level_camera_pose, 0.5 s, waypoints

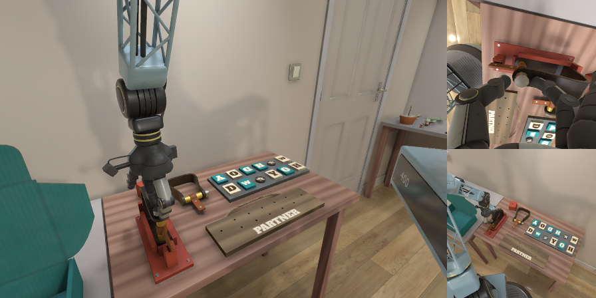R -176 346 463, 0 100 0, -62 0 79, 40, tips 0 -33 176, 30 125 156, 0 30 178, -30 125 157. Camera 497, -1 38 93, 100 2 0
R456586366500600500438500579040t500500500i500500500m500500500r500500500

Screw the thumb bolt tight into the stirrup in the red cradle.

R456586366500600500400500495040
